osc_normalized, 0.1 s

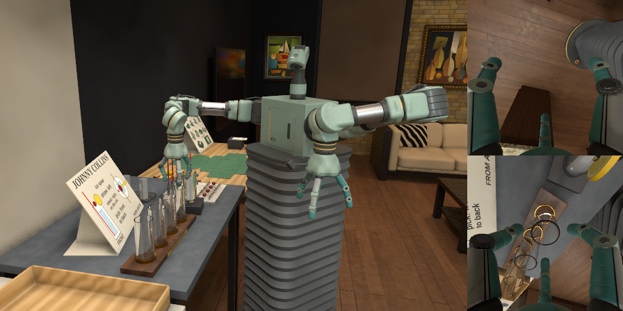R 485 -159 198, -1 1 -100, -70 71 1, 80, tips 0 -48 147, 42 24 147, -41 24 147. L 320 439 272, 0 0 -100, 0 -100 0, 142, tips 0 82 147, 71 -41 147, -71 -41 147. Base. Camera 1048 1115 670, -52 -81 -26, -84 54 1

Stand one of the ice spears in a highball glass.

[0.004, -0.021, 0.009, -0.003, -0.006, -0.007, -0.11, 0.000, 0.009, 0.000, -0.015, -0.007, 0.000, 0.013, -0.008, 0.000, 0.000, 0.000, 0.000, 0.000, 0.000, 0.000, -1.00, 0.000, 0.000, 0.000, 0.000, 0.000, 0.000, 0.000, 0.000, 0.000, 0.000, 0.000, 0.000]
